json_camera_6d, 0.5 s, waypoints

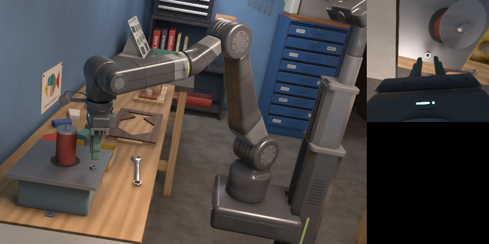R -240 81 1096, -15 93 34, -30 -37 88, 30. Base. Camera 648, 16 -93 -34
{"arm": {"position": [-0.240, 0.081, 1.096], "rotation": [-0.941, -0.033, -0.336, -0.300, -0.373, 0.878], "gripper": 0.030}, "base": [0.000, 0.000, 0.000]}

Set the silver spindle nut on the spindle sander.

{"arm": {"position": [-0.247, 0.116, 1.108], "rotation": [-0.944, -0.037, -0.328, -0.292, -0.372, 0.881], "gripper": 0.030}, "base": [0.000, 0.000, 0.000]}
